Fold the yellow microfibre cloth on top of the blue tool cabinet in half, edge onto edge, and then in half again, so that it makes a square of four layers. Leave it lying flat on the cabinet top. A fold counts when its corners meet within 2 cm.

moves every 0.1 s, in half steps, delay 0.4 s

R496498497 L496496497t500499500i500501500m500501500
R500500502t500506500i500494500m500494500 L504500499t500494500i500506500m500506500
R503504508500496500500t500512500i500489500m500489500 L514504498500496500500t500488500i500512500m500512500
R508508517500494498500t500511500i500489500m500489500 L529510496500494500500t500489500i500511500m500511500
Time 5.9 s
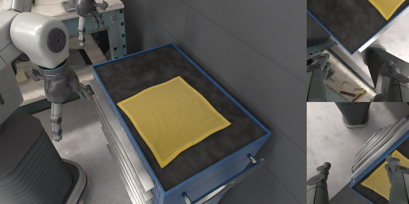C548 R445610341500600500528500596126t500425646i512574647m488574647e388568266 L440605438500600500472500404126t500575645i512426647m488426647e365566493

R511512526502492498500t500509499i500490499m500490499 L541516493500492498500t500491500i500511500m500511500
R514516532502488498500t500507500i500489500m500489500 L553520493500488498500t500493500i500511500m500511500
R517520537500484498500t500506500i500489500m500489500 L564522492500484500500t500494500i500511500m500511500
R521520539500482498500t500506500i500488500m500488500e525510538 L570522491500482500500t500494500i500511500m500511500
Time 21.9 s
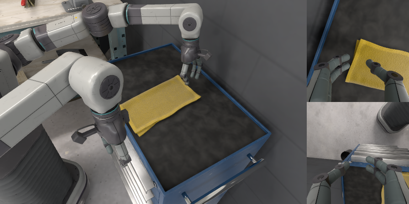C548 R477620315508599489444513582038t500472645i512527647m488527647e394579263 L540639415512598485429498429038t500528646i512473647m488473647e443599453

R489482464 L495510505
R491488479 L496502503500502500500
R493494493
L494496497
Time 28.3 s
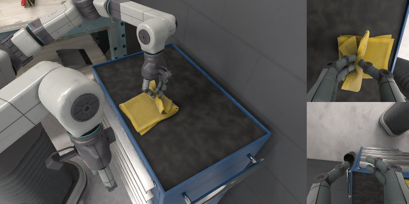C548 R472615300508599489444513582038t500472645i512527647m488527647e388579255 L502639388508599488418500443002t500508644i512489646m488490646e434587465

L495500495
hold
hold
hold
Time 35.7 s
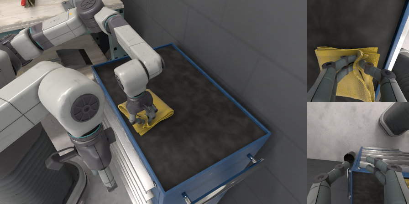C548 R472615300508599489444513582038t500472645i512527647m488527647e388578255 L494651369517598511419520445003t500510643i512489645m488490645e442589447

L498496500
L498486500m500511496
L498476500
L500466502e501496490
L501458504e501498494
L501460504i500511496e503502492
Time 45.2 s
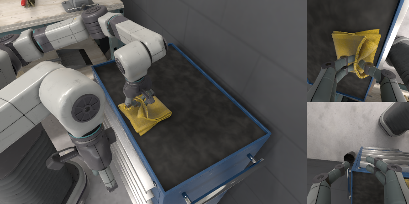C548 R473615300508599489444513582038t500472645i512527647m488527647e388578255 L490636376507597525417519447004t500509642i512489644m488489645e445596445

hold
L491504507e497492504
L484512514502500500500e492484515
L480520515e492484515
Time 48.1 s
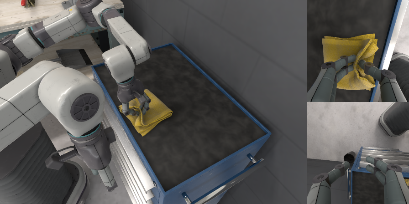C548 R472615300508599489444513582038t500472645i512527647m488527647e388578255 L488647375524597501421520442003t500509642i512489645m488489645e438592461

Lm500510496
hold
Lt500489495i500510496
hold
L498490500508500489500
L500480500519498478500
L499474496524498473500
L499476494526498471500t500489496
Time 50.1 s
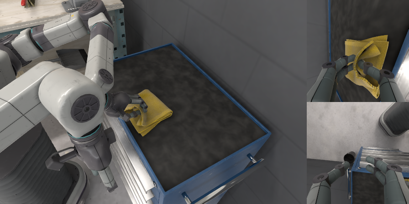C548 R473615300508599489444513582038t500472645i512527647m488527647e388578255 L489644373565567536445574460002t500507642i512488646m488488646e444593446

L498496502
Lm500513495
hold
hold
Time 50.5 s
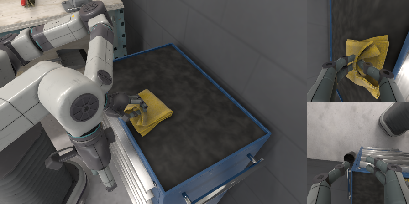C548 R472615300508599489445513582038t500472645i512527647m488527647e388578255 L489644373565567536446574460002t500507642i512488646m488488646e444593445

L498496500
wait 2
L498504500490500513500e499502510
L498512500482500526500e495500520
L500516500480500530500e495500522
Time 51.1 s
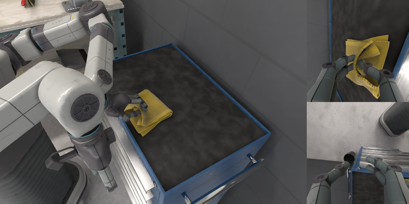C548 R472615300508599489444513582038t500472645i512527647m488527647e388578255 L489644373565567536446574460002t500507642i512488646m488488646e444593446

L500512500480500528500e493496519
L498506502483500524500t500494497i500508496m500509496e496502518
L498494500485500518500t500502501i500502499m500502499e494494513
L496500499487500519500t500513502i500491500m500492500e497496506
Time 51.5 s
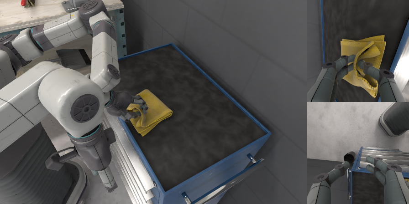C548 R472615300508599489444513582038t500472645i512527647m488527647e388578255 L489646373554579528436561453002t500508643i512488646m488488646e443592449

Re501498504 L496492497487500519500t500519502i500484500m500484500e493490507
L488498496487500519500t500520501i500482500m500482500
L485498490488500517500t500510500i500490500m500490500
L480496485488500513500t500502500i500497500m500497500
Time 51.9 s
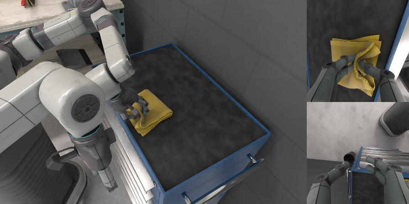C548 R472615300508599489444513582038t500472645i512527647m488527647e388579255 L489648373542589520428546448005t500511644i512488646m488488646e442592452

L470494484491502507500t500499500e498496500
L462486481501502496500t500493498i500505499m500505499e494470485
L458480480508500485500t500499500i500501500m500501500
L454478484513500478500t500496500i500502500m500503500
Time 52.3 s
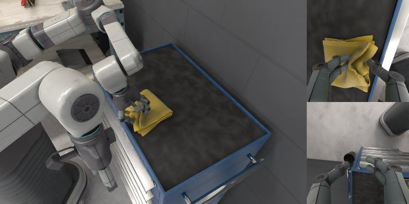C548 R473615300508599489444513582038t500472645i512527647m488527647e388578255 L487648371530595511423531444041t500530645i512472646m488472646e441591454

L459480491511500477500t500502501i500498501m500498501
L476486495506500485500t500502501i500499501
hold
L498496502
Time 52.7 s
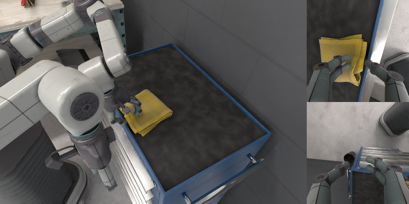C548 R472615300508599489444513582038t500472645i512527647m488527647e388577255 L479645367535593512424536445035t500526645i512474646m488475646e439586452

hold
hold
hold
L496496499
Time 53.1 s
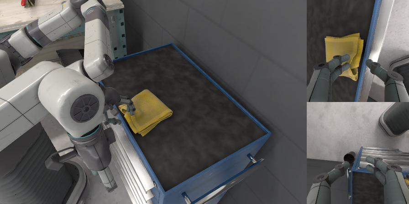C548 R472615300508599489444513582038t500472645i512527647m488527647e388578255 L475643366544589516428545447037t500528646i512473647m488473647e438581450

hold
L496498499
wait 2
L498496500
L495496505504500497500
L490494517511500489500
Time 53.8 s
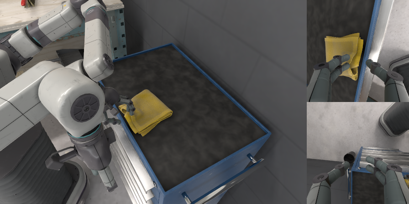C548 R472615300508599489444513582038t500472645i512527647m488527647e388578255 L475643366543589516428545447038t500528646i512473647m488473647e438581450

L484494526515500482500
L483496534517500478500
L487498539520500474500e494488499
L492498533520500472500
L495498522513500479500
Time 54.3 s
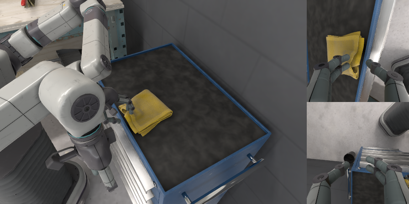C548 R473615300508599489444513582038t500472645i512527647m488527647e388578255 L474643368547586520430549449038t500528646i512473647m488473647e438580449

L497496510505500491500
L497498504502500498500
hold
hold
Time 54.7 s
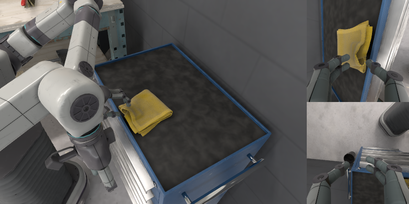C548 R472615300508599489445513582038t500472645i512527647m488527647e388578255 L472642376561573530441568457038t500528646i512473647m488473647e436576449

hold
hold
L498498502
hold
hold
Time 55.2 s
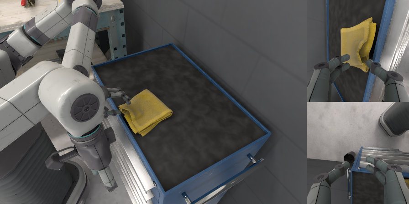C548 R472615300508599489444513582038t500472645i512527647m488527647e388578255 L472642377564569532443572459038t500528646i512473647m488473647e435575448

L498498500
hold
L500498500
L507502505502500498500
L517506512503500496500
L520506515503500496500
L520506517503500496500
L518504516e505514511
L514502516
L506500515
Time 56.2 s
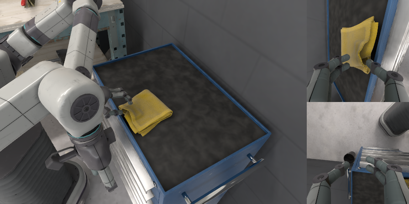C548 R472615300508599489444513582038t500472645i512527647m488527647e388578255 L475644379565568533445573460038t500528646i512473647m488473647e435575449

L496496516
L490494515
L486492514
L486494514
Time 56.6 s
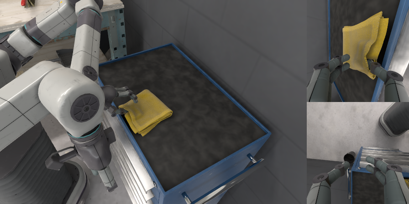C548 R472615300508599489444513582038t500472645i512527647m488527647e388578255 L479645382566567534445574461038t500528646i512473647m488473647e435577451

L488494513
L491496507
hold
hold
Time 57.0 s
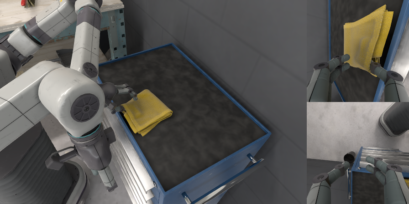C548 R472615300508599489444513582038t500472645i512527647m488527647e388578255 L477644385566567534445574461038t500528646i512473647m488473647e434577456

hold
hold
R498502512500506500500 L498496500
R503508527502514498500
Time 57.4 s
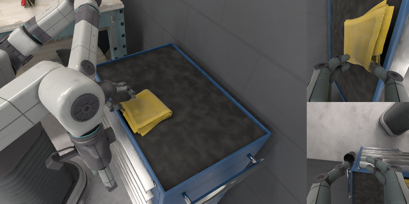C548 R472615300508599489444513582038t500472645i512527647m488527647e388578255 L476644387566567534445574461038t500528646i512473647m488473647e433577456

R508512543506522499500
R509514554508528499500
R510516560508532499500
R511512558508536499500
R511512558510536501500
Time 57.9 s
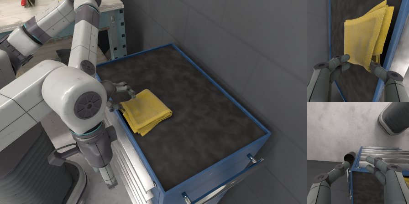C548 R473616302508599489449513585038t500472645i512527647m488527647e389578257 L476644386566567534445574461038t500528646i512473647m488473647e433577456

R511512556510536501500e523502541
R511512552508536501500
R510508550508536501500
R510510550508536501500
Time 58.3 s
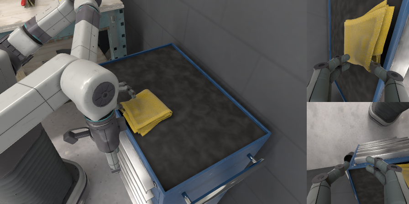C548 R476620315506600494470508595038t500472645i512527647m488527647e394579263 L476644386566567534445574461038t500528646i512473647m488473647e433577456

R510510548508536501500
R510510550508536501500e515506538
R508510547508534503500e515502542
R506510545508534503500
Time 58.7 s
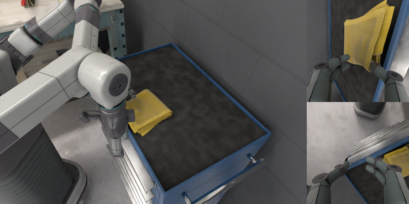C548 R479623327503600499498501600038t500472645i512527647m488527647e399579272 L476644387566567534445574461038t500528646i512473647m488473647e433577456

R508510545508536503500
R508512543507536505500
R506514543507536505500
R506516543507536505500
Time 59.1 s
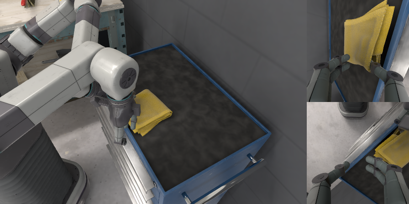C548 R481626338502600504525496597038t500472645i512527647m488527647e402579280 L476644387566567534445574461038t500528646i512473647m488473647e433577456

R505516541507536505500
R503518541507536505500e511510536
R503520539507536507500
R501524536507534507500
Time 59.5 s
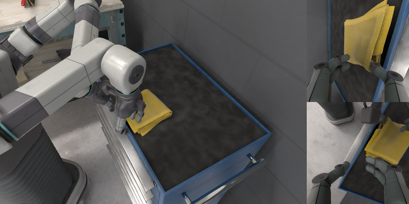C548 R484629350500600509553492584038t500472645i512527647m488527647e406582289 L476644387566567534445574461038t500528646i512473647m488473647e433577456

R500528532505530507500
R497530524503518504500
R494528517502508500500
R493516507
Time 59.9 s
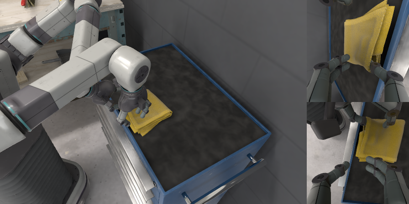C548 R485634359498599515575492566038t500472645i512527647m488527647e407584296 L476644387566567534445574461038t500528646i512473647m488473647e433577456

R494504499
hold
hold
hold
